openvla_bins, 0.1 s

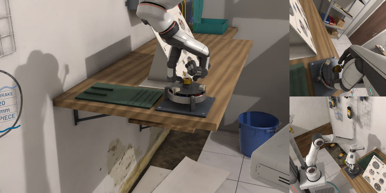R 145 -46 1169, 1 93 36, 94 -13 31, 21, tips 24 37 154, 24 96 156, 9 62 105, -14 57 93, -30 55 84. Base. Camera 473, -1 -93 -37

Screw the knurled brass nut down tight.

129 128 128 128 87 111 40 128 128 128 128 128 128 128 128 128 128 128 128 128 128 128 128 128 128
